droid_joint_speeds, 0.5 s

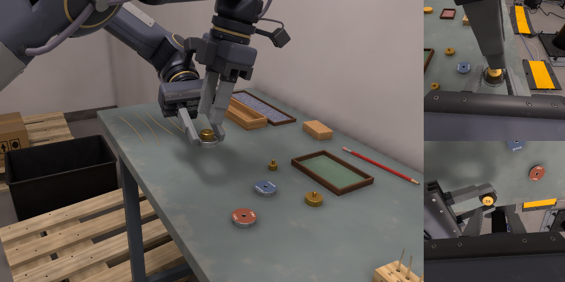R joints -22 62 10 40 -19 102 31, 550 7 145, -26 0 -97, 0 -100 0, 42. L joints 5 48 6 83 46 60 61, 549 20 96, 0 -89 -45, -100 0 0, 39. Torso joints 447. Camera 316 -532 374, 36 82 -44, 92 -40 1

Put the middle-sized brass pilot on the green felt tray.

[0.01, 0.06, -0.01, 0.08, 0.01, -0.15, 0.03, 0.62, 0.00, 0.00, 0.00, 0.00, 0.00, 0.00, 0.00, 1.00, 0.000]
